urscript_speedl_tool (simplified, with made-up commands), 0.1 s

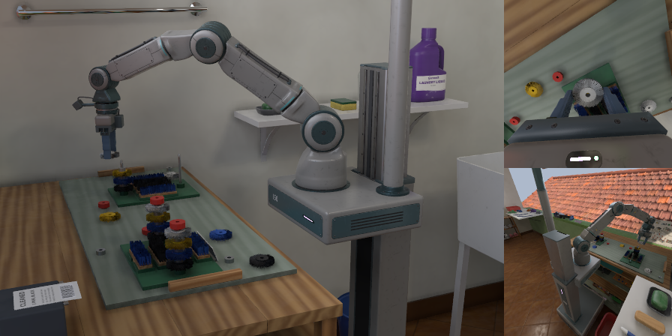R -433 429 1789, 0 100 1, 1 -1 100, 57. Base. Camera 1465, 0 26 97, 100 2 0

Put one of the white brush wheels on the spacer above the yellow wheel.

speedl(in_tool([-0.045, 0.003, 0.001, 0.00, 0.00, 0.00]), a=5)
rq_move(146)
set_base([0.000, 0.000, 0.00])
